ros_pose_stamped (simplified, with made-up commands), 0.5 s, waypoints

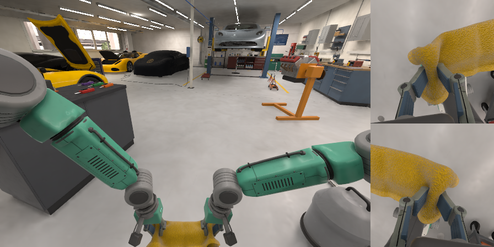R 430 -83 722, 0 14 -99, 0 -99 -14, 13. L 429 96 723, 0 -14 -99, 0 -99 14, 12. Base. Head 0 26. Camera 136 -1 1276, 90 0 -44, 0 -100 0
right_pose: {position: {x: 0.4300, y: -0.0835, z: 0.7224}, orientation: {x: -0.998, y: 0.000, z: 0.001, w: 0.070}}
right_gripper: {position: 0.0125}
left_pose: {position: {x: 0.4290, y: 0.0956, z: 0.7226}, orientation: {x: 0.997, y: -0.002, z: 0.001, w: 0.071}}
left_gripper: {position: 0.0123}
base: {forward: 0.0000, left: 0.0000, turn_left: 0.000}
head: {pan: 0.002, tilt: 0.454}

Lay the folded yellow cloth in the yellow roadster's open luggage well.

right_pose: {position: {x: 0.4293, y: -0.0844, z: 0.7233}, orientation: {x: -0.998, y: 0.000, z: 0.001, w: 0.067}}
right_gripper: {position: 0.0070}
left_pose: {position: {x: 0.4291, y: 0.0953, z: 0.7229}, orientation: {x: 0.997, y: 0.000, z: 0.002, w: 0.072}}
left_gripper: {position: 0.0063}
base: {forward: 0.1652, left: -0.0008, turn_left: 0.005}
head: {pan: 0.003, tilt: 0.455}
